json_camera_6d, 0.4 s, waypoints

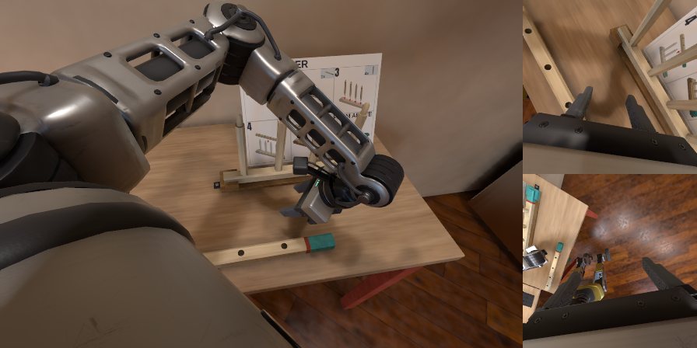R 433 23 -11, 0 64 77, 77 49 -41, 110. L 72 59 504, -46 24 86, 53 -70 48, 60. Base. Head 40 50. Camera 532, 0 -64 -77
{"right": {"position": [0.433, 0.023, -0.011], "rotation": [0.642, -0.586, 0.494, 0.766, 0.492, -0.413], "gripper": 0.110}, "left": {"position": [0.072, 0.059, 0.504], "rotation": [-0.711, -0.676, -0.194, 0.534, -0.699, 0.476], "gripper": 0.060}, "base": [0.000, 0.000, 0.000], "head": [0.697, 0.871]}

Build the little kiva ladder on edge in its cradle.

{"right": {"position": [0.433, 0.023, -0.011], "rotation": [0.642, -0.587, 0.493, 0.766, 0.491, -0.414], "gripper": 0.110}, "left": {"position": [-0.022, 0.116, 0.475], "rotation": [-0.898, -0.318, -0.304, 0.072, -0.788, 0.611], "gripper": 0.060}, "base": [0.000, 0.000, 0.000], "head": [0.695, 0.870]}
